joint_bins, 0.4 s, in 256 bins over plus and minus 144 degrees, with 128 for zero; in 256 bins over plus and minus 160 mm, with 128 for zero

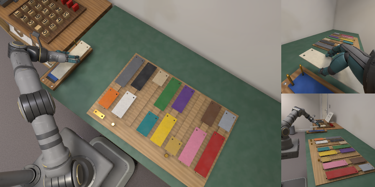R joints -48 51 25 65 109 -99 -6, 448 355 961, 66 0 -75, 12 -99 11, 48, tips 13 8 105, 18 64 105, 3 74 105. Torso joints 510. Base. Camera 246 -152 1702, 30 17 -94, 58 -81 4

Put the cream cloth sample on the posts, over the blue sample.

127 131 128 123 128 127 126 105 127 129 127 128 128 128 128 129 128 128 128 128 128
